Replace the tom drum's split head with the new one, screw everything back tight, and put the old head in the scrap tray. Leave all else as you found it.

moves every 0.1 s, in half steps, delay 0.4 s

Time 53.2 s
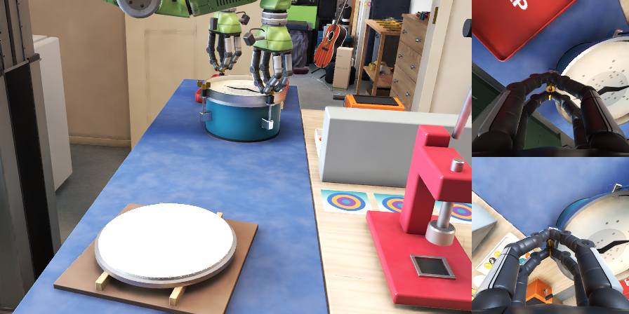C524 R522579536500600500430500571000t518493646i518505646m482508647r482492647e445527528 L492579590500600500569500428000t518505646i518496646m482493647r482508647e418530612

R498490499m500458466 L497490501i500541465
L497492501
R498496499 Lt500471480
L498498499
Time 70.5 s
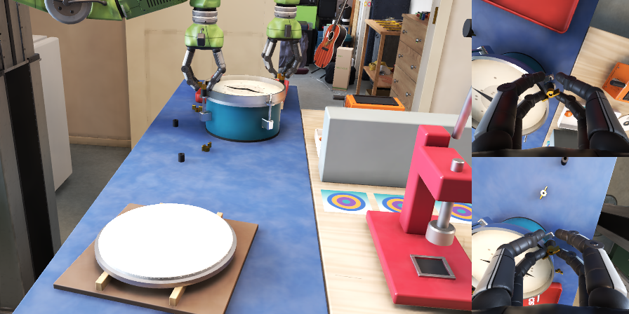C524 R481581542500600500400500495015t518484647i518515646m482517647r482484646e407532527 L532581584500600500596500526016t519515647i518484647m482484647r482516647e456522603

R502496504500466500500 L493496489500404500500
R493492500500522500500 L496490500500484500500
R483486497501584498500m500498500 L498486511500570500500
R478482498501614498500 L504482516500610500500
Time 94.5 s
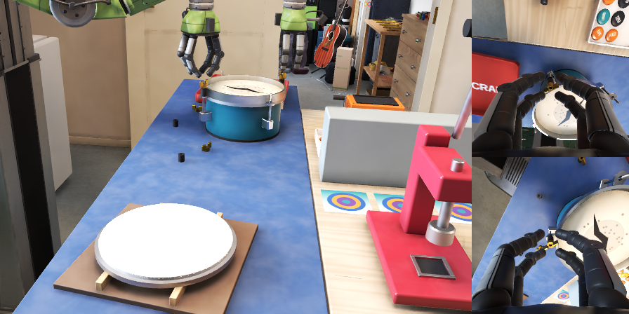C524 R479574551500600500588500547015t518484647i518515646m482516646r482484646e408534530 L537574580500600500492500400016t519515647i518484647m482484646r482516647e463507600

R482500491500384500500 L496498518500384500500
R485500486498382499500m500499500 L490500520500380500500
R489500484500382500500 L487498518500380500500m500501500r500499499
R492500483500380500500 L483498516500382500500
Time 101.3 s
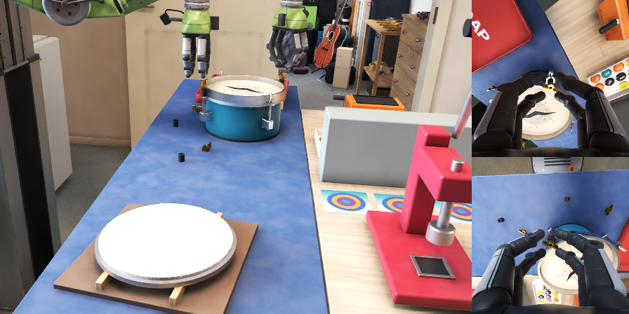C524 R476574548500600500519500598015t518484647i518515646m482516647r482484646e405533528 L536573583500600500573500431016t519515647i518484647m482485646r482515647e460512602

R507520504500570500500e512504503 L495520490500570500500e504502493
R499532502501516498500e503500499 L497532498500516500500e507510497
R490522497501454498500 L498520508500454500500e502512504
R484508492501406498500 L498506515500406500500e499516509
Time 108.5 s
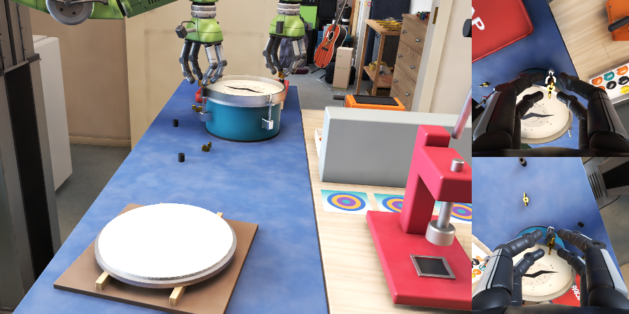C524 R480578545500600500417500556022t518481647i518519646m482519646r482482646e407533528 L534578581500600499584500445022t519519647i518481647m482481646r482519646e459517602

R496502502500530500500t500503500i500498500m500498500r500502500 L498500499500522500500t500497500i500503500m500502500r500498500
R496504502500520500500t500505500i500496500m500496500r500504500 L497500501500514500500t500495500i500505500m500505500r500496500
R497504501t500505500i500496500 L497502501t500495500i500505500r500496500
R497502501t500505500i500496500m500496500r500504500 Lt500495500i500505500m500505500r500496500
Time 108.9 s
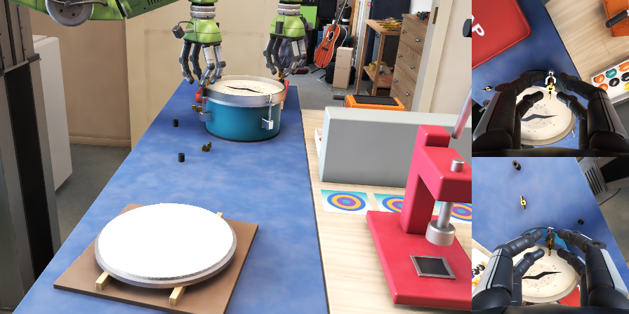C524 R480578546500600500425500566022t518481647i518519646m482519646r482482646e406533528 L534579581500600500579500438022t519519647i518481647m482481646r482519646e459516601

Rt500505500i500496500m500496500r500504500 Lt500495500i500505500m500505500r500496500
Rt500505500i500496500m500496500r500504500 Lt500495500i500505500m500505500r500496500
Rt500505500i500496500m500496500r500504500 Lt500495500i500506500m500505500r500495500
Rt500505500i500496500m500496500r500504500 Lt500495500i500506500m500505500r500495500
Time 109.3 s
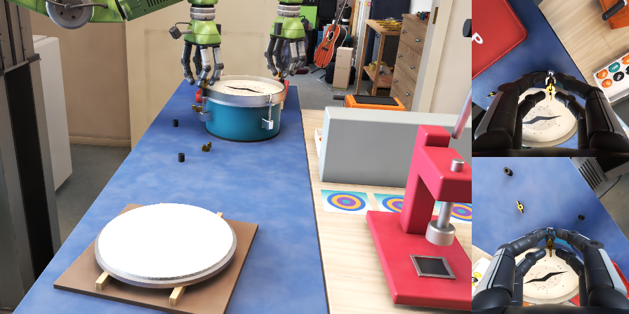C524 R479579546500600500433500575014t518486647i518515646m482515646r482485646e406535528 L534579581500600500573500432013t519514647i518486647m482485646r482515646e459516601

Rt500505500i500496500m500496500r500504500 Lt500495500i500505500m500505500r500495500
Rt500503500i500495500m500496500r500504500 Lm500501500r500498500
Ri500495500m500496500r500499500 Lt500492496i500513493m500512494r500488494
Rt500507496i500492496m500492496r500508496 Lt500497497i500506496m500505497r500495497
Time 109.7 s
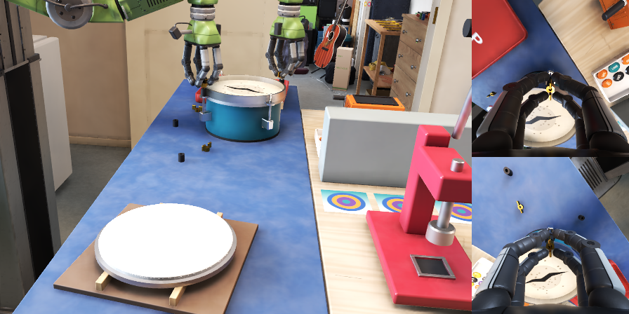C524 R479579546500600500433500575003t518492647i518511646m482511646r482489646e406535528 L534579581500600500573500432000t519508647i518492647m482491647r482510646e459516601

Rt500520489i500474484m500474485r500527485 Lt500498498i500506497r500496498
Rt500530479i500461469m500461470r500541470
R497494501t500532476i500458465m500458466r500544465 L496494500i500505498
R497492501r500542466 L496492500
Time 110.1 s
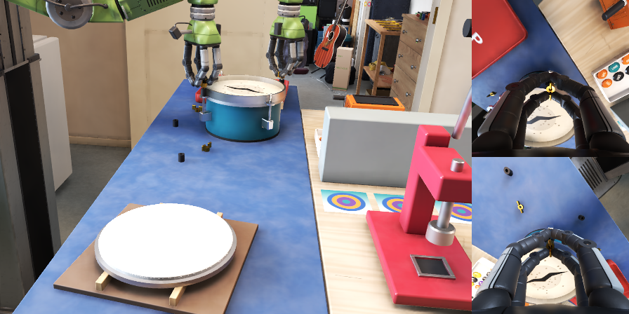C524 R479579546500600500433500574000t518495647i518508647m482508647r482490647e406535528 L534579581500600500573500432000t519505647i518494647m482493646r482508646e459516601

R497490501t500531477 L496490502
R497492501 L496490502
R497494501 L497492501
Lt500498499i500504498
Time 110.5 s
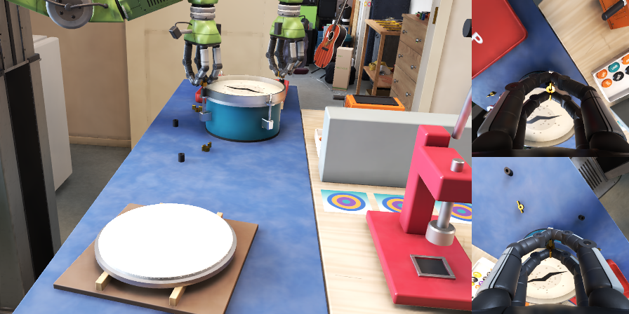C524 R480579546500600500433500574000t518497645i518506645m482507645r482494645e406535528 L534579581500600500574500432000t519506646i518494647m482492646r482509646e459516601

hold
hold
hold
R497494498 L487494502500494500500
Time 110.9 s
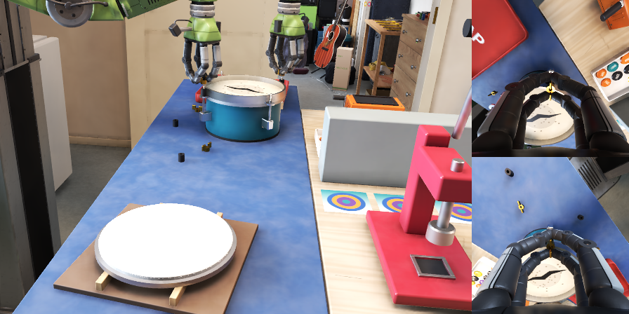C524 R479578546500600500433500574000t519498645i518506645m482507645r482494645e406534528 L534577581500600500573500432000t519506646i518494647m482492646r482509646e459516601

R496490495 L475490503498486499500
R489492487500504500500 L447492505498470499500
R481494474500506500500 L420496505499452502500
R475496461500508500500 L399498504501440503500
R471500452500510500500 L389498505501434503500
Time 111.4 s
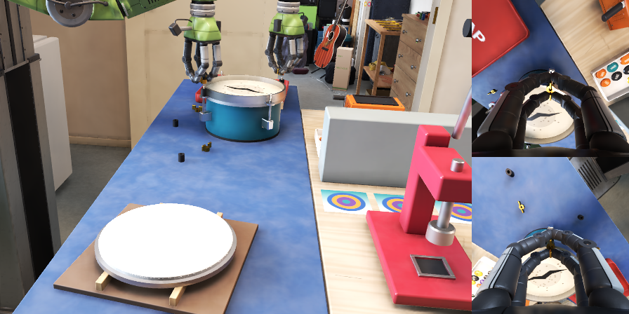C524 R479577546500600500433500574000t519498645i518506645m482507645r482494645e406534528 L533577581500600500576500435000t519507646i518494646m482492646r482509646e458516601

R471512447500510500500 L386500506501432503500
R474526451500508500500 L386502503501430503500
R478542459498508499500 L388504500501430503500
R482552468498508499500 L388504500500432504500e412514517
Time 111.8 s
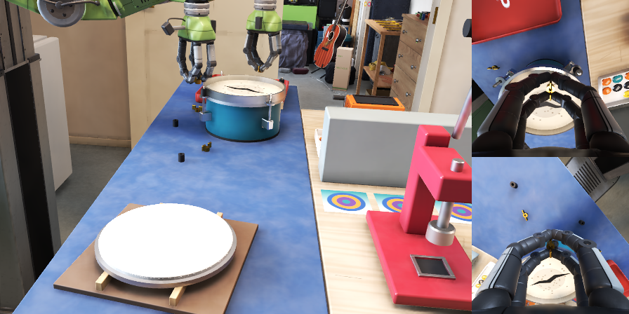C524 R476576539500600500437500578000t519498645i518506645m482507645r482494645e403534526 L515576582501600499594499466000t519507646i518494646m482492646r482509646e445528604

R483556471499506502500 L388506500500432504500
R484556472500506500500 L389514498500432504500
R484560476 L402536496501438505500
R486560480498504499500 L418558497502448504500
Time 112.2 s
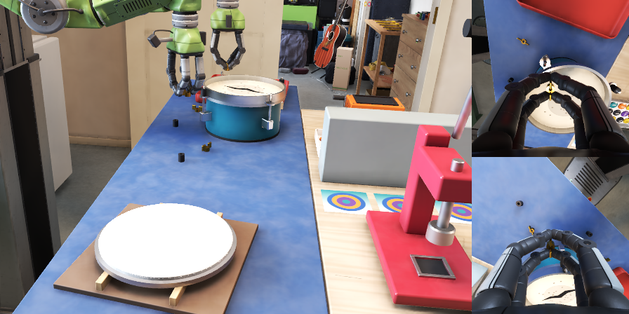C524 R471583529500600500442500582000t519498645i518506645m482506645r482494645e396537523 L491576582502600499598498517000t519507646i518494646m482492646r482509646e424538608

R490560485 L444580496501462503500
R495556490 L466592498499476502500
R497546493501502498500 L484594500499484502500
R497536498 L491590499499488502500
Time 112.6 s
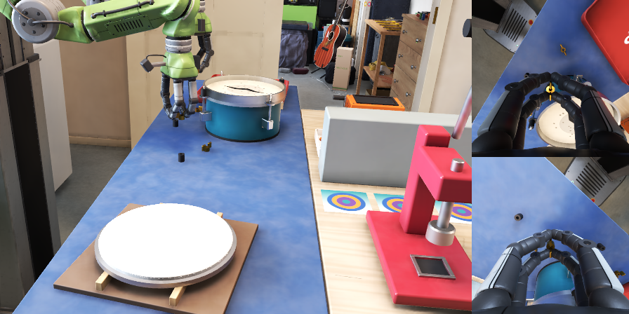C524 R467596523500600501445499584000t519498645i518506645m482506645r482494645e392543522 L469581582501600500580499560000t519507646i518494646m482492646r482509646e405544613

R497526501 L494572499500492500500
R496518502498500499500 L496550500500496500500
R497512501 L497532501
R497510501t500530478i500459467m500459467r500541467 L497522501i500503498
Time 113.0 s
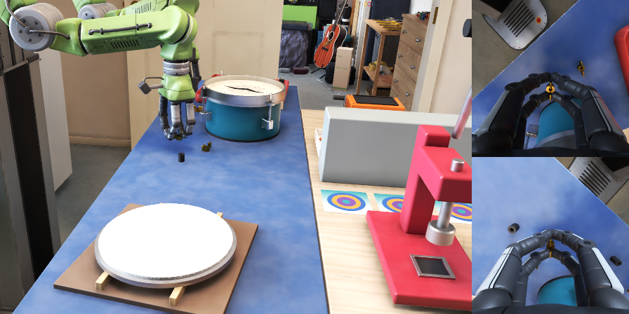C524 R467608521500600501447499585000t519498645i518506645m482506645r482494645e390547522 L463601581500600500568500574000t519507646i518494646m482492646r482509646e397556616

R497508501t500520486i500468478m500469478r500531478 L497512501t500502499i500499499m500501499r500499499
R499504502t500500496i500492494m500492494r500508494 L499506502t500509500i500491500m500494500r500505500
R500500500t500486501i500510501m500510501r500490501 L499502502t500513500i500487500m500490500r500510500
Rt500485502i500513502m500513502r500487502 Li500488501m500490501
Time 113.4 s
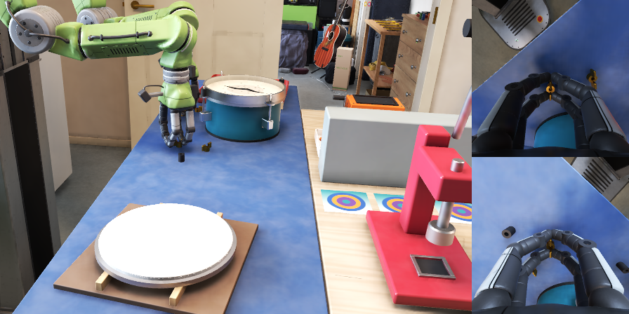C524 R467612521500600500447500585000t519498645i518506645m482506645r482494645e389548522 L463611581499600500566500576000t519507646i518494646m482492646r482509646e396559617

R497500501t500489502m500514502r500486502
Rm500507501r500493501 Lm500497500
Rm500502500r500498500 Li500499500
Rm500499500r500501500 Lt500499501i500501500
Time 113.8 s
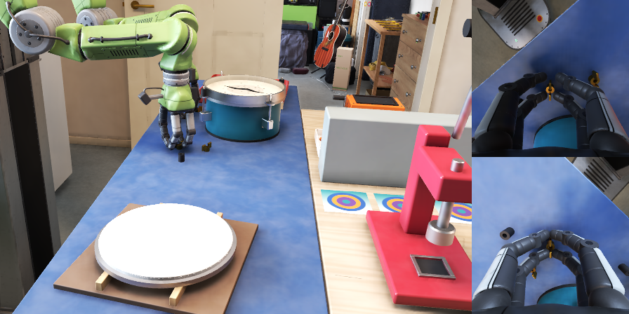C524 R467613521500600500447500585004t519489645i518509645m482511645r482489645e389549522 L463613581500600500566500575017t519517646i518485646m482486646r482515646e395559617

Li500501500
hold
L500500500
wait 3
R499492502 L500486500
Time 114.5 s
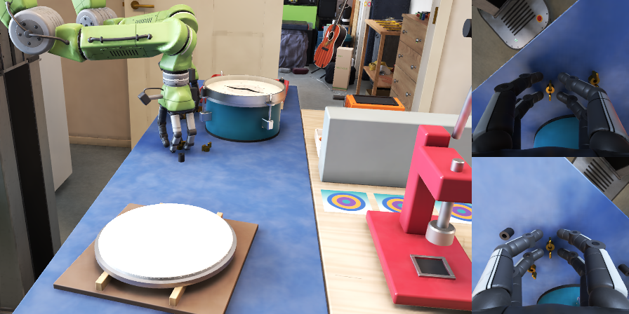C524 R467613521500600500447500585021t519481646i518518647m482519646r482480646e389549522 L463613581500600500566500575022t519519647i518481647m482481646r482519646e395559617

R499484502 L500470500
R497474501 L499444502500504500500
R497464501 L499422502500508500500
R499450502 L503404502501514498500
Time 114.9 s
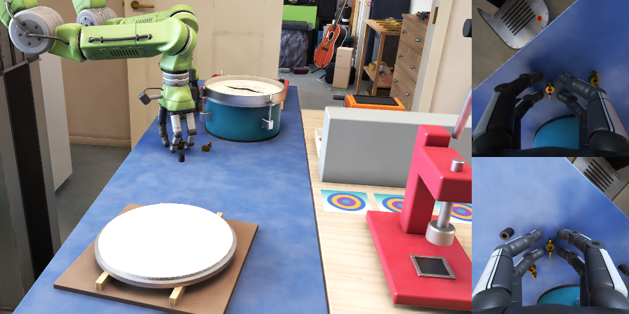C524 R466613521500600500447500585021t519481646i518518647m482519646r482481646e389549522 L463612581500600500566500575022t519519647i518481647m482481646r482519646e395559617

R501440505 L512396503500520500500
R505434515 L533398504500530500500
R510430522 L560410506502544501500
R511432528 L589438507502562501500
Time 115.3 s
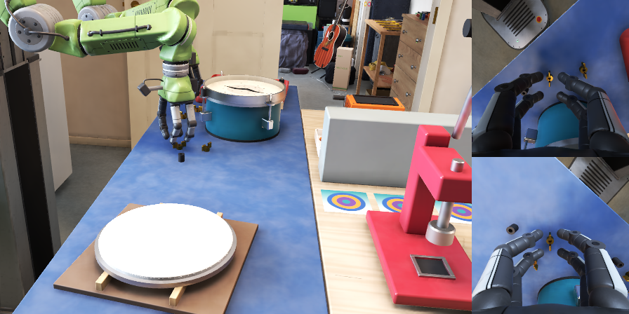C524 R467606521500600500447500585021t519481646i518518647m482519646r482481646e389547522 L463599581500600500569500573022t519519647i518481647m482481646r482519646e397557616

R512434531 L610466508500576500500
R514438532 L620486507500584500500
R514444532 L623494505501586498500
R512456533 L623496505499586497500
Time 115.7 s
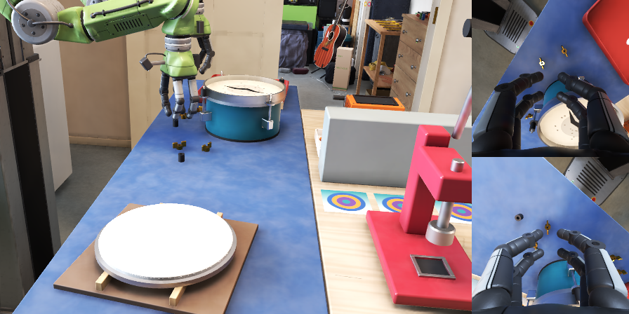C524 R468592525501600500447501585021t519481646i518518647m482519646r482481646e391543522 L473579582500600500586500551022t519519647i518481647m482481646r482519646e405546613

R511466535 L621496501498586496500
R513482536 L613496499499580495500
R513496536 L603498497499572495500
R512502533 L588500497499564495500
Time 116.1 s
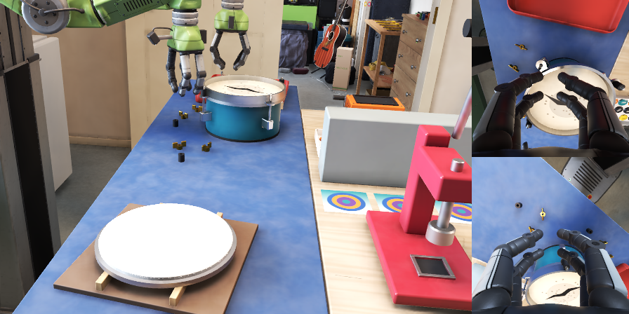C524 R471579532500600500447500585021t519481646i518518647m482519646r482481646e396537523 L499576583498600500600502492022t519519647i518481647m482481646r482519646e427535607

R510502530 L575500496499554495500
R507502523 L559502496499544495500
R506500518 L544502497498534496500
R503498511 L527502498498522496500
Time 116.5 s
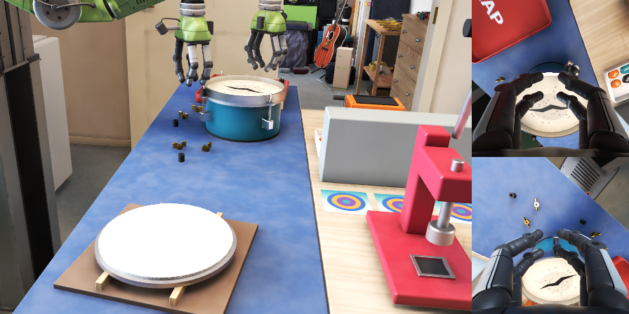C524 R475576539500600500447500585021t519481646i518518647m482519646r482481646e401535525 L523576583498600501579502439022t519519647i518481647m482481646r482519646e448524604

R500500507 L515500498499512497500
L505500499499506497500
hold
hold
